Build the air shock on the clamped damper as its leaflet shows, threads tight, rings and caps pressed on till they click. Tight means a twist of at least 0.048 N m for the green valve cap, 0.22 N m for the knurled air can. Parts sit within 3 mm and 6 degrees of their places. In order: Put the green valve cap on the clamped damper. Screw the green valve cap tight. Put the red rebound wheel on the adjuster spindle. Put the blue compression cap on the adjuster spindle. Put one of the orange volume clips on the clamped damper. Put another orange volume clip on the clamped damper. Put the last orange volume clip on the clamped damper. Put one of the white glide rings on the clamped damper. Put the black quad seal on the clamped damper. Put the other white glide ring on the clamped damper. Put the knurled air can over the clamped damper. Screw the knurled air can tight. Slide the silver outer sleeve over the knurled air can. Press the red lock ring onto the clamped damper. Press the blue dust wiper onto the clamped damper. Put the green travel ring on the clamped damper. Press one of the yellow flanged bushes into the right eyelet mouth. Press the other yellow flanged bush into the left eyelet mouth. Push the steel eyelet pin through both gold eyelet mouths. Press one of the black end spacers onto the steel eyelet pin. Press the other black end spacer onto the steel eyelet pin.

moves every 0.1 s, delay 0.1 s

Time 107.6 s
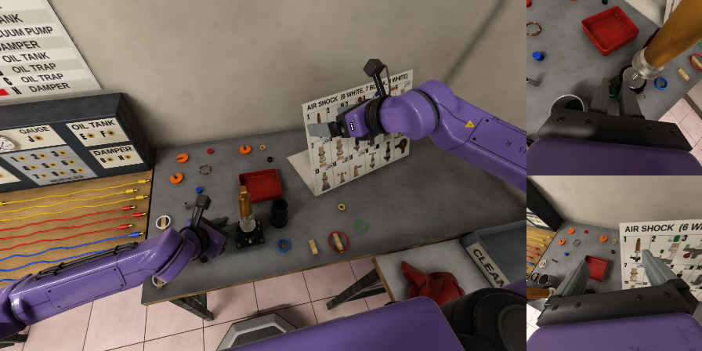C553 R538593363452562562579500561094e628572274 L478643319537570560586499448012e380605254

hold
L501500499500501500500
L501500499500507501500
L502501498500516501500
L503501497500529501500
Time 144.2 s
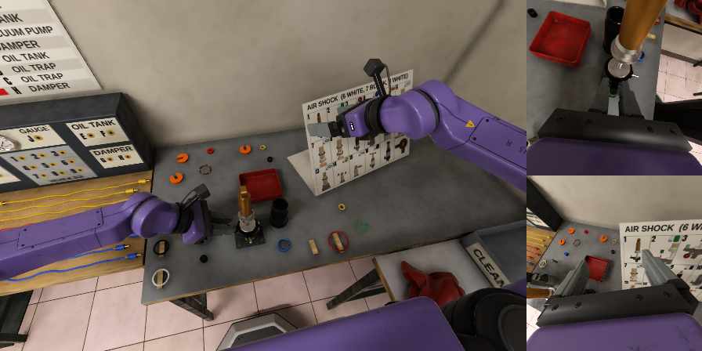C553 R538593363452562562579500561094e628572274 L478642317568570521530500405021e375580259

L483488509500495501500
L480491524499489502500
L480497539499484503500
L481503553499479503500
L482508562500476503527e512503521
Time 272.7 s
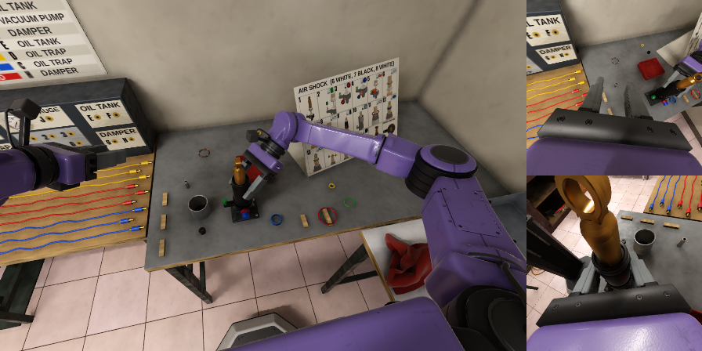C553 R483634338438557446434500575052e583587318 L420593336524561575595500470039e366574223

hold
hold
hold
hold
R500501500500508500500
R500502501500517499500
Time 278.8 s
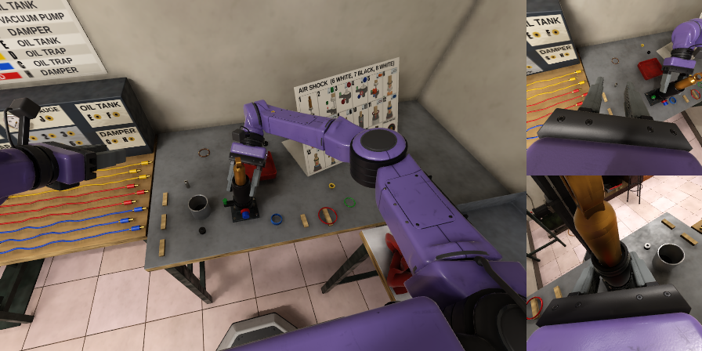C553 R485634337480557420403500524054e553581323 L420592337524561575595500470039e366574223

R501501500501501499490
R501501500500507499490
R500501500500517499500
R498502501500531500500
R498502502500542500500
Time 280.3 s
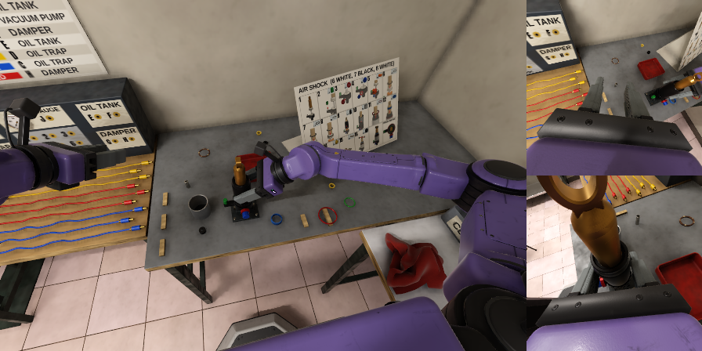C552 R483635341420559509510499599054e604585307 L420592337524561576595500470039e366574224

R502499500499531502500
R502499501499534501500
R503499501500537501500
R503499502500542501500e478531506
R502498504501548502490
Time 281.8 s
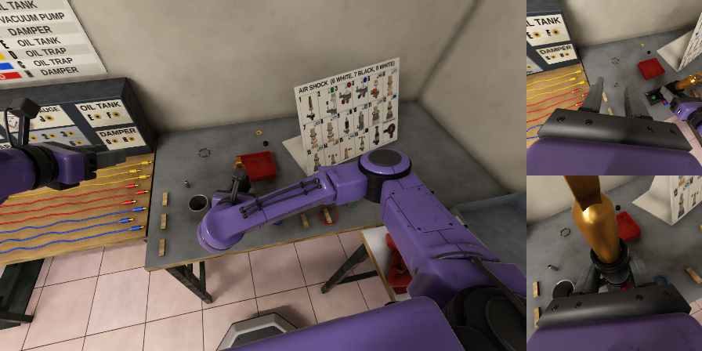C553 R486635342512558581599499486051e560592321 L420592337524561576595500470039e366574223

hold
R501500500500500500500
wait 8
R501500500500500500516
hold
hold
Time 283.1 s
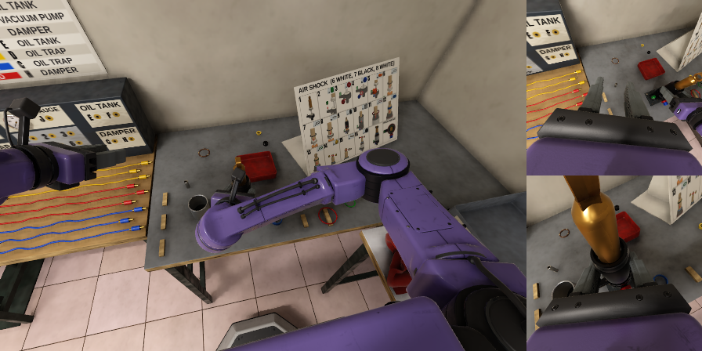C553 R486635342512558581599499485067e559592321 L420592337524561575595500470039e366574223

hold
R499499500500496500500
R498499502500488501500
R498499503500474501500
R497499503500459500500
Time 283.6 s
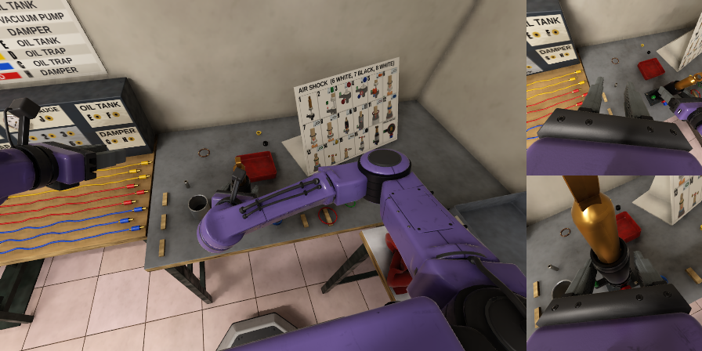C553 R486635342506558581600500492067e565595320 L420592337524561575595500470039e366574223

R497499501500447500500
R496500498501441501500
R495500495500439501500e586498461
R495500493500443502500e569487466
R496499493500448502500e551478475
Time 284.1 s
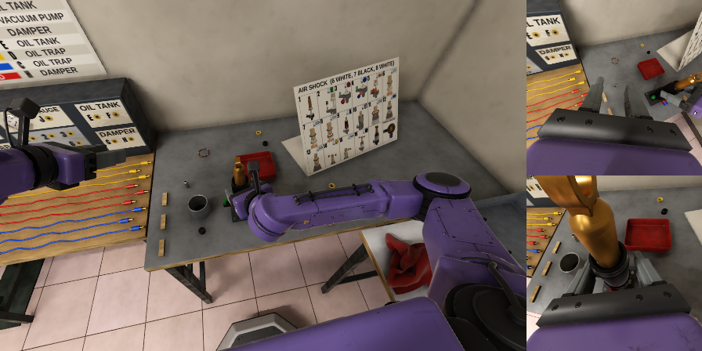C553 R484635342452559565580498560067e596599308 L420592337524561576595500470039e366574223

R497498494500453502500e534471486
R498497495500457502500e520468495
R499496498499462502500e510472501
R500496499499465502500e502481504
R500497500500467502500e496490506
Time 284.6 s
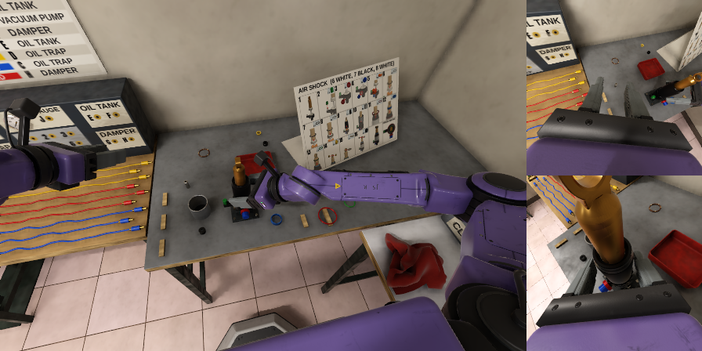C553 R483636340423559524530500595067e605588305 L420592337524561576595500470039e366574223

R500498499500465502500
R499498498500460501500
R499498496500456501500
R499497494500450502500
R501497494499442502500
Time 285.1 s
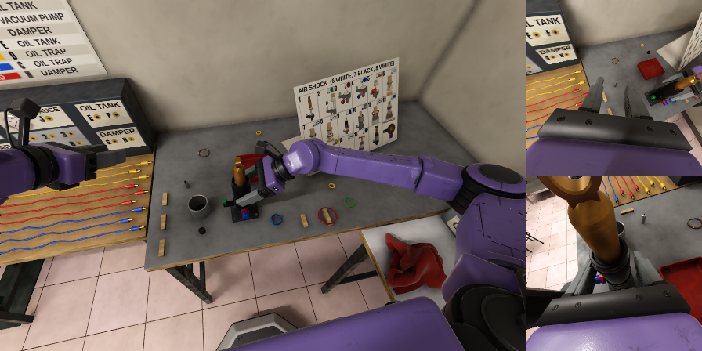C553 R483636339423559477472500596067e597590310 L420592336524561576595500470039e366574223

R502498494499435502500
R504498494499431501500
R504497495499437501500
R503496497499448500500
R502496499500465500500
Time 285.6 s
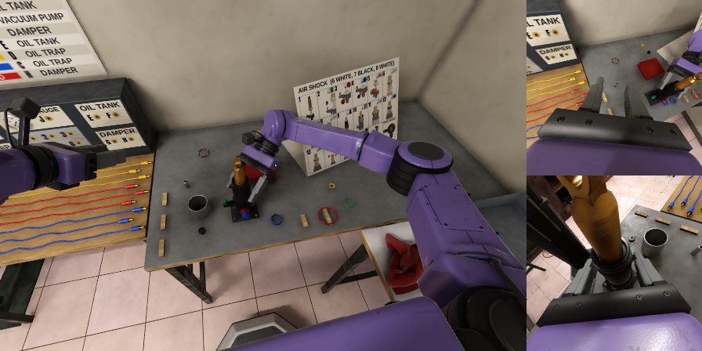C553 R485635337462557428412500547067e563584322 L420592336524561575595500470039e366574223

R502497500501480499500
R502499500501491499460
R502500500501497499460
R501501500500499499460
R501501500500500500490
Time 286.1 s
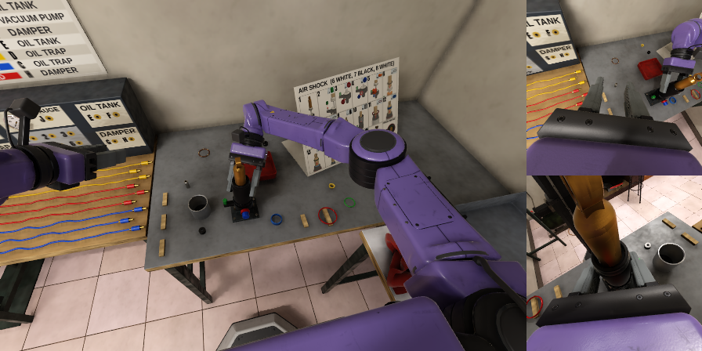C553 R485634337480557421403500524053e553582322 L420592336524561575595500470039e366574223

R501501499500504500490
R500501499500511500490
R499502500501523500500
R498502500501536499500
R497502501500547499500
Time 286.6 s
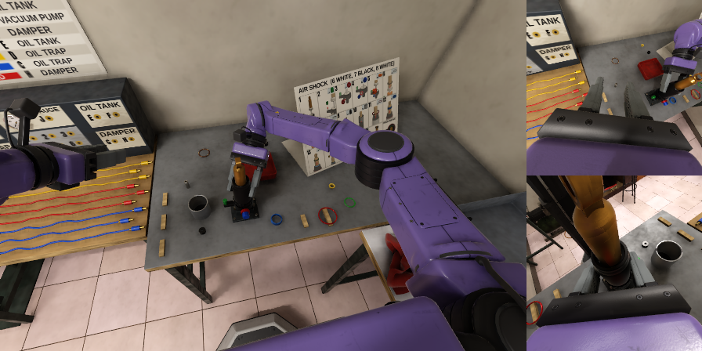C553 R484635337465558427410500543053e564584322 L420592337524561575595500470039e366574223

R497501502500553500500
R497500502499555500500
R497500503499556500500
R498500503499554500500
R498500503499550501500
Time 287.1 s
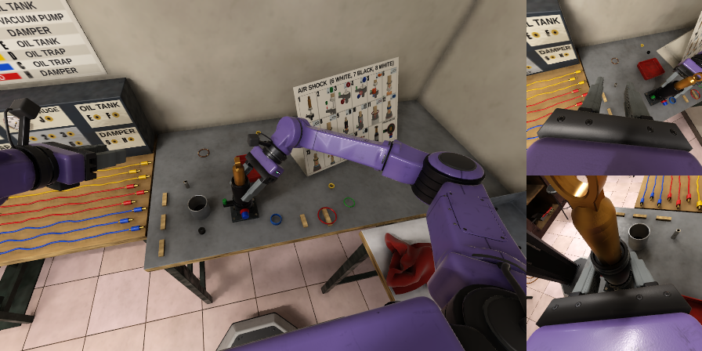C553 R483635339425559471464499593052e594590312 L419592337524561576595500470039e365574223

R499500503499545501500
R499500502499540502500e523488486
R499499502499535502500
R499499501499532502500e509503492
R499499501499532502500
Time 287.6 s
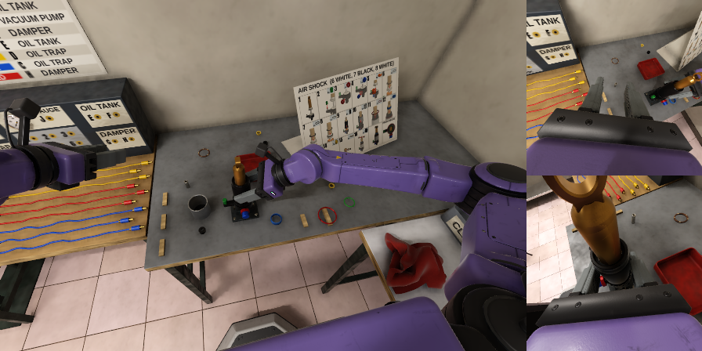C552 R483635341421559516520499598052e605586306 L420592337524561576595500470039e366574224

R499499501499534501500
R500499502499537501500
R500499503500542501500
R501499504500547502500
R501499504501552502500e448530521
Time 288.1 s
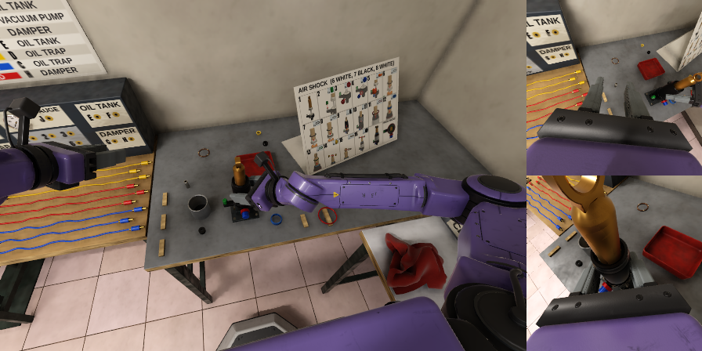C553 R484635341437559550562499579052e600596306 L420592337524561576595500470039e366574223

R502499504501554502500
R503499504501555502500
R503499503500555502500
R503499503500550502500
R503499502500540502500
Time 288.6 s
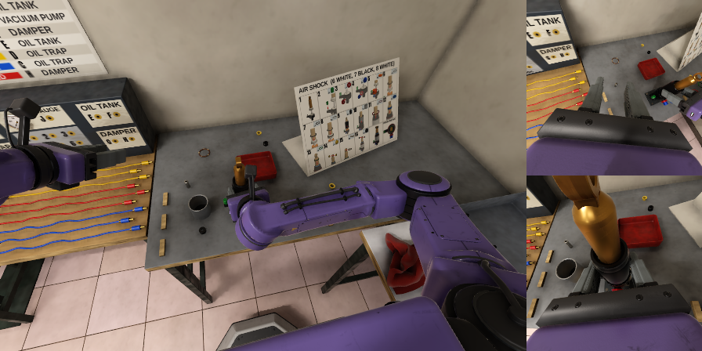C553 R486635342494558581600498508052e571599318 L420592337524561576595500470039e366574224

R502499501500527502500
hold
hold
hold
R501499502501501501500
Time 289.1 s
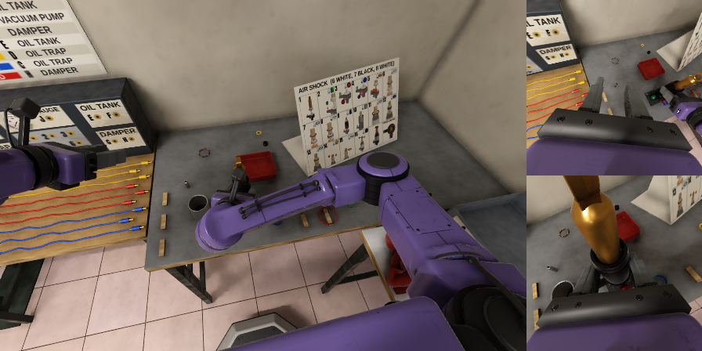C553 R486635342512558581599499485052e560594320 L420592337524561576595500470039e366574223

hold
hold
R501500500500500500500
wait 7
R500500500500500500515
hold
hold
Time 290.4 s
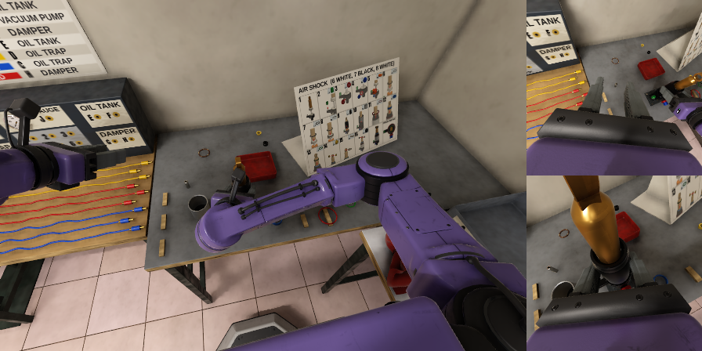C553 R486635342513558581599499485064e559594320 L420592337524561575595500470039e366574223

hold
hold
R500499501500494501500
R499499502500484501500
R498499502500469500500
R497500502500454500500
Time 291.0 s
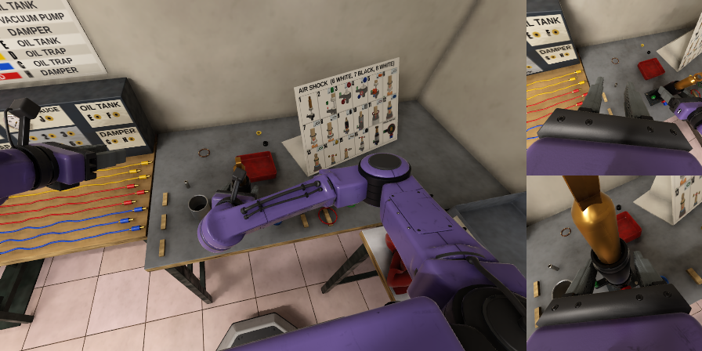C553 R486635342505558581600500494067e566598319 L420592337524561575595500470039e366574223

R496500500500444500500
R495500497500438501500
R495499494500439502500e581492462
R495499493500444502500e563483469
R496498493500449502500e545475479
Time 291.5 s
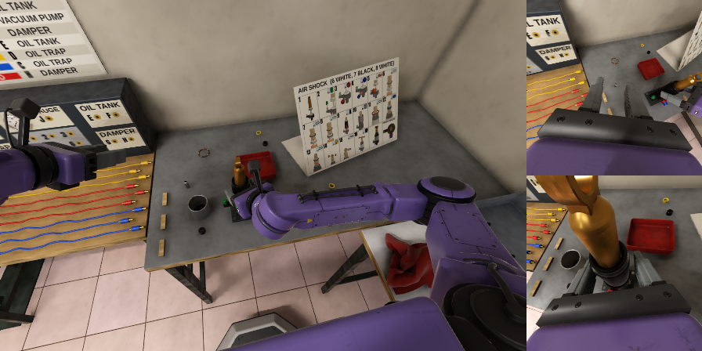C553 R483636342444560558571499570067e598600306 L420592337524561576595500470039e366574223

R498498494500454502500e529469490
R499496497500459503500e517468498
R499496498499463503500e507476503
R500496500500465502500e499484506
R500497500500465501500
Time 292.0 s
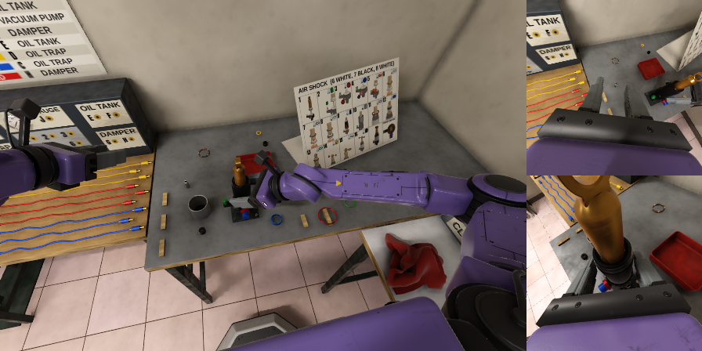C553 R483636340421559518522500598067e605589305 L420592336524561576595500470039e366574223

R499497499500462501500
R499497497499458502500
R499497495499454502500
R500498493499446502500
R501498493500438502500
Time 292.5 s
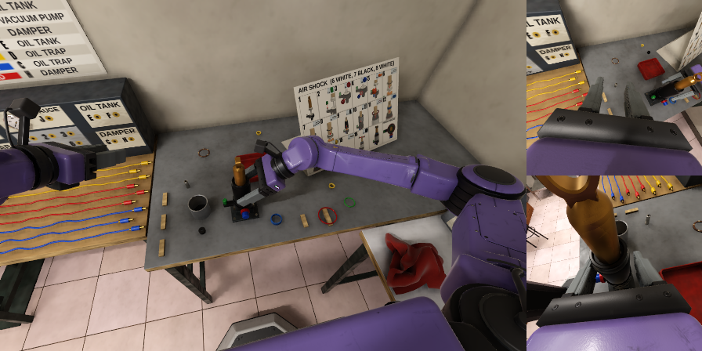C553 R483636339425559471465501594067e595591311 L420592337524561576595500470039e366574223

R503498493500433501500
R504498495499432501500
R504497497499442500500
R503496498499455500500
R502496499500473500500
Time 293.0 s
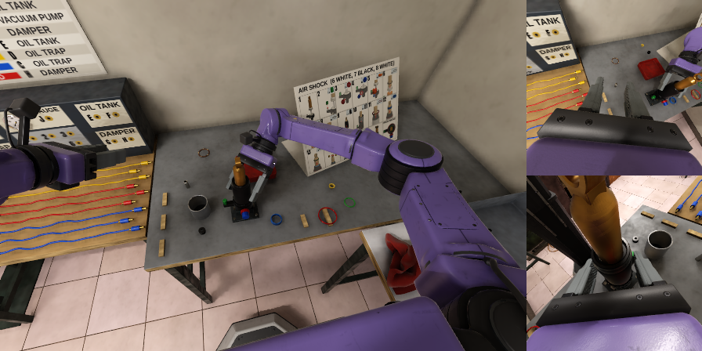C553 R485635337471557423407500536067e560584322 L420592336524561575595500470039e366574223

R502498500501486499460
R502500500501495499460
R501500500501498499460
R501500500501500499490
R501500500500501499490
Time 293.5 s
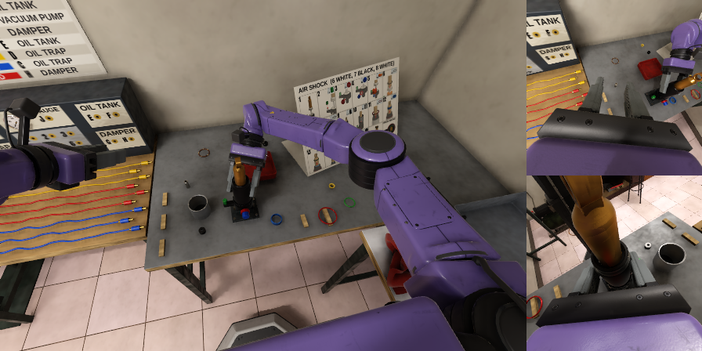C553 R485635337480557421403500524054e553582323 L420592336524561575595500470039e366574223

R500501500500508500490
R500501501500516500500
R498501501500530500500
R498501502500542500500
R497501503500551500500
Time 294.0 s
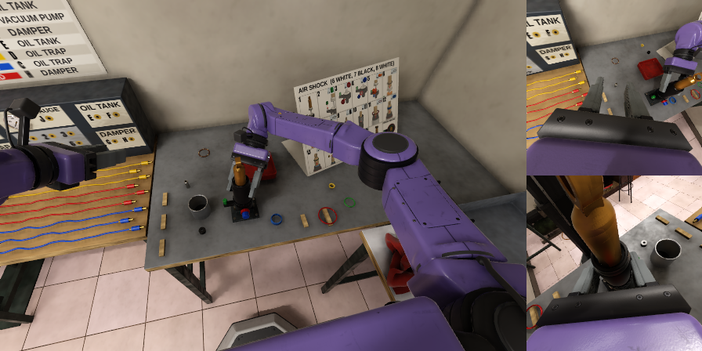C553 R484635337465558427410500543054e567586322 L420592337524561576595500470039e366574223

R497500503499555500500
R497500503499556500500
R497500503499555500500
R498500503499551500500
R498500503499547501500
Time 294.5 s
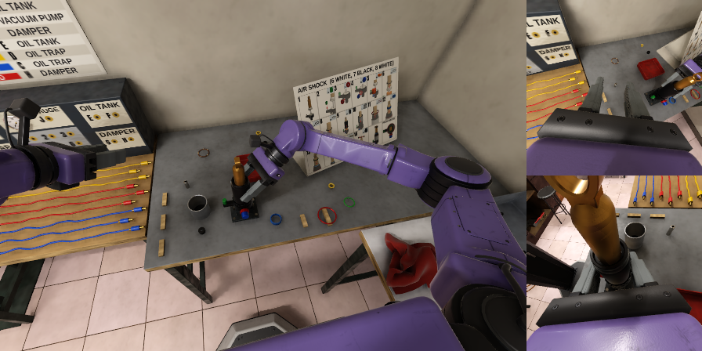C552 R483635339425559471464499593052e596591311 L419592337524561576595500470039e365574224

R499499503499543501500
R499499502499538502500e519493487
R499499501499534502500
R499499501499532502500
R499499501499534501500
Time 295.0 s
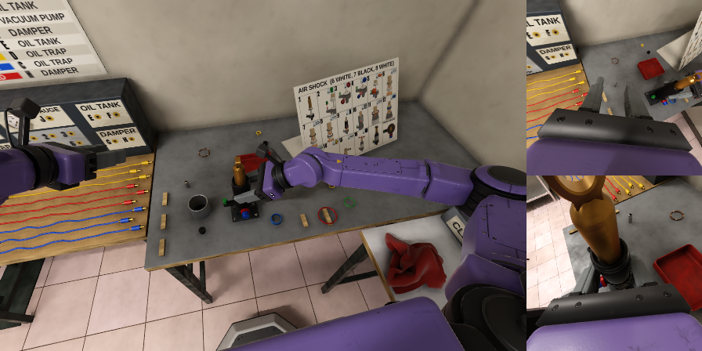C553 R483635341422559520525499597052e605588305 L420592337524561576595500470039e366574223

R499499502500536501490
R499500503500540501500e484533501
R500499504500545502500
R501499504500550502500
R502499505500553502500
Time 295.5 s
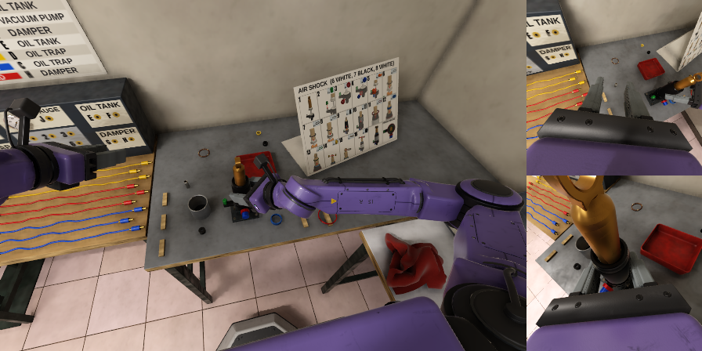C553 R484635342441559556568499573052e598600306 L420592337524561576595500470039e366574224

R503499505500555502500
R503499504500555501500e417502531
R503499503500552501500
R503500503500544501500
R502499502500532502500
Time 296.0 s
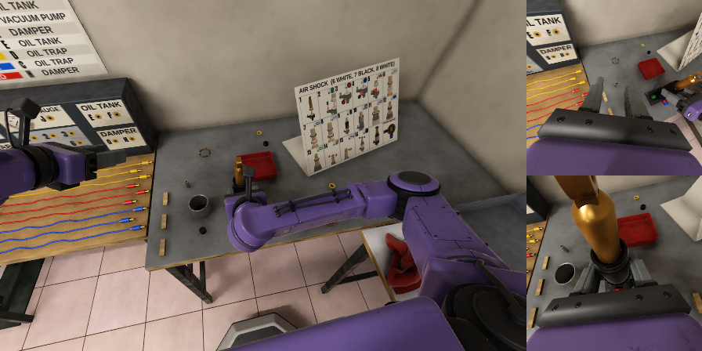C553 R486635342495558581600499507052e568600318 L420592337524561576595500470039e366574224

R501500502500519502500
hold
hold
R501499503500501500500
hold
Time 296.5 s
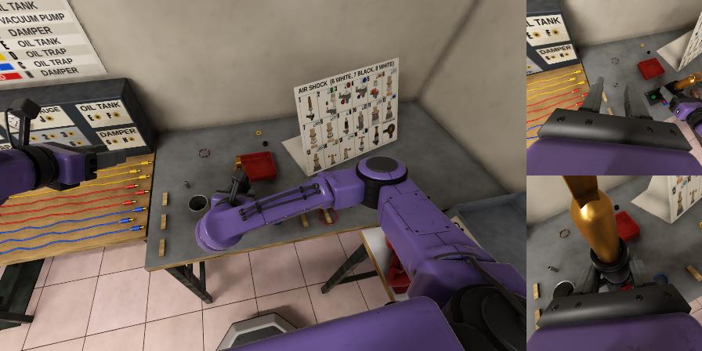C553 R486635342512558581599500485051e560597320 L420592337524561576595500470039e366574224

hold
R501500501
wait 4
R500500500
hold
hold
hold
R500500500500500500516
hold
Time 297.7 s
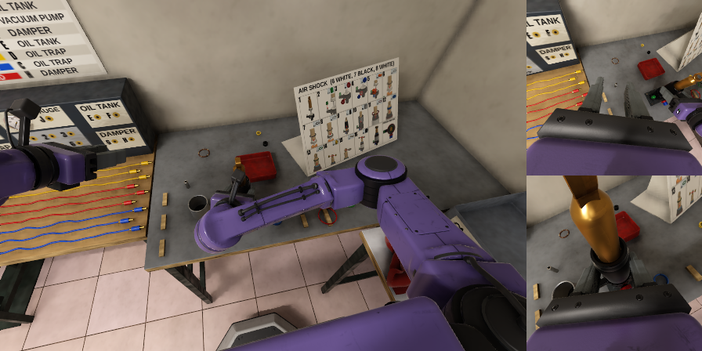C553 R486635342512558581599500485061e559596320 L420592337524561575595500470039e366574223

hold
hold
R500500500500496500500
R500499502500488500500
R499499503500475500500
R498500503500460500500
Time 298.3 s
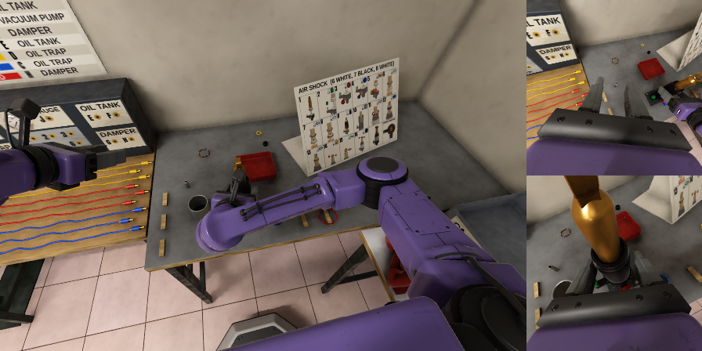C553 R486635342507558581600500491066e565599319 L420593337524561575595500470039e366574223

R497500501500448500500
R496500499500440500500
R495500495500437501500
R495499493500441502500
R496499493500447502500
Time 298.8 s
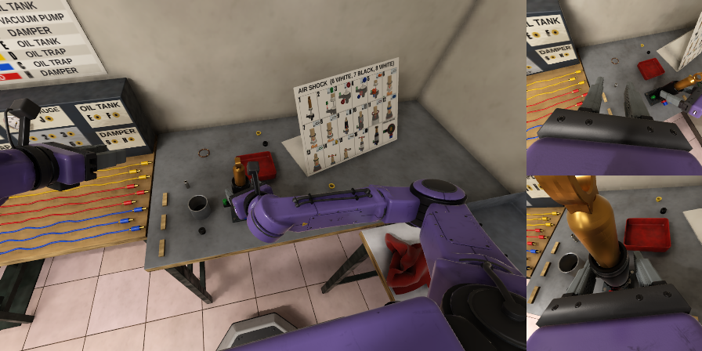C553 R484636342448559561575498566066e596601307 L420592337524561576595500470039e366574223

R497498494499452502500
R498497496499457502500e520467497
R499496498499462502500e510471502
R500496499500466503500e501479505
R500497500500467502500e496487507
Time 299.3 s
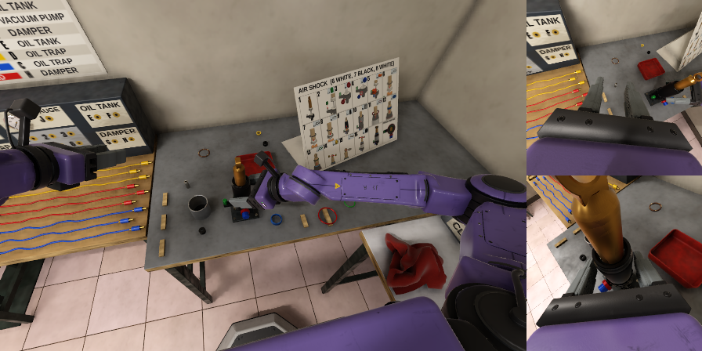C553 R483636340422559520525500597066e605589305 L420592337524561576595500470039e366574223

R500498499500465501500
R499498498500460501500
R499497496500456502500
R499498494499450502500
R501498493499442502500
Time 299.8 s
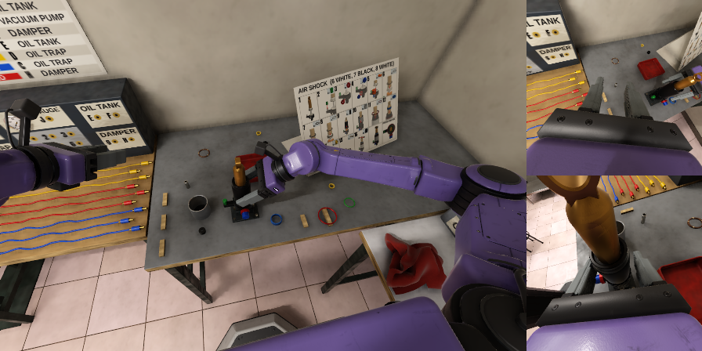C553 R483636339423559477472500596066e597590310 L420593336524561575595500470039e366574223

R502498494499435501500
R504497494499431501500
R504497496499437501500
R503496497500449500500
R502496499500465500500
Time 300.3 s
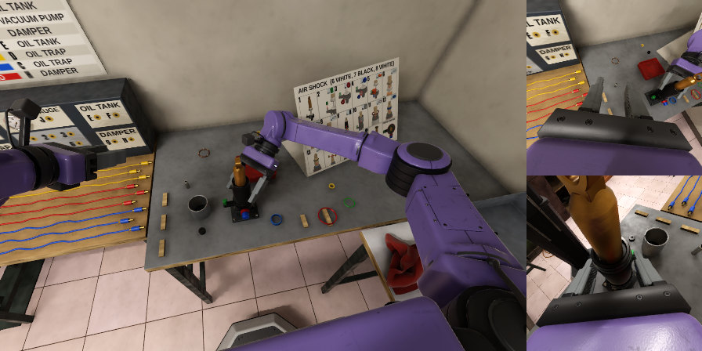C553 R485636337462557428412500547066e563585322 L420593336524561575595500470039e366574223

R502497499501480499500
R502499500501491499460
R502500500501497499460
R501500501500499499460
R501501500500499499490
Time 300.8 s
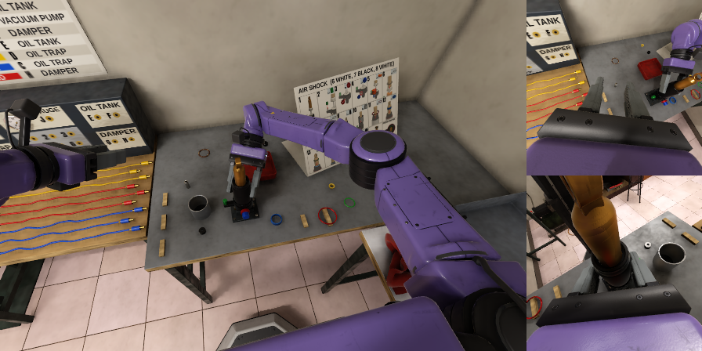C553 R485635337480558421403500525054e553582323 L420593336524561575595500470039e366574223

R501501500500504499490
R500501501500511500490
R499501501500523500500
R498502502500536500500
R497501503500547500500
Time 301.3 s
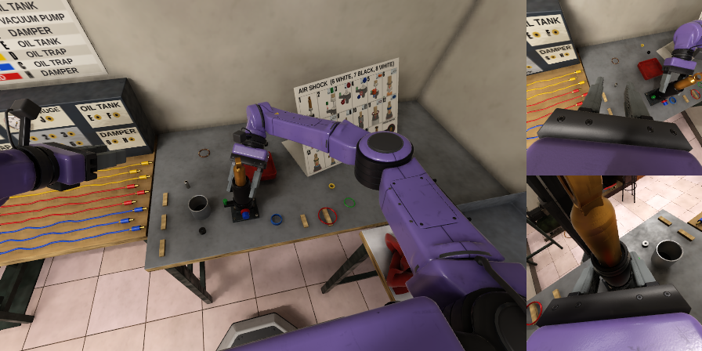C553 R484635337465558427410500543054e564585323 L420593337524561576595500470039e366574223

R498501503500553500500
R498500504499556500500
R499500505499556500500
R500499505499554500500
R501499505499549500500
